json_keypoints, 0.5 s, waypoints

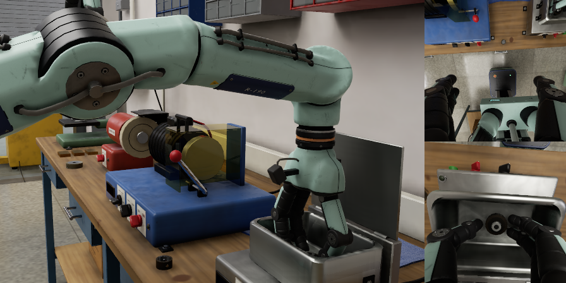R 787 -260 124, 0 0 -100, 0 100 0, 50, tips 0 -37 176, 15 35 177, -15 36 177. L 521 108 454, 0 0 -100, 0 -100 0, 152, tips 0 92 177, 15 -91 178, -15 -91 178. Camera 326 -810 433, 45 88 -18, 89 -45 1
{"right": {"points": [786.9, -259.5, 243.8, 787.3, -295.0, 123.9, 787.3, -224.7, 123.7], "thumb": [0.0, -37.2, 176.3], "index": [15.2, 35.4, 177.4], "middle": [-15.2, 35.6, 177.5]}, "left": {"points": [520.9, 108.3, 574.2, 520.9, 22.1, 454.3, 520.9, 194.4, 454.2], "thumb": [0.0, 92.1, 176.5], "index": [15.2, -90.7, 178.0], "middle": [-15.2, -90.7, 178.0]}}

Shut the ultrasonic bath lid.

{"right": {"points": [785.7, -259.3, 319.2, 785.2, -300.4, 199.2, 788.6, -218.4, 199.2], "thumb": [0.0, -43.5, 177.1], "index": [15.2, 42.1, 178.2], "middle": [-15.2, 42.1, 178.0]}, "left": {"points": [520.8, 108.5, 574.4, 520.8, 22.3, 454.4, 520.8, 194.6, 454.3]}}
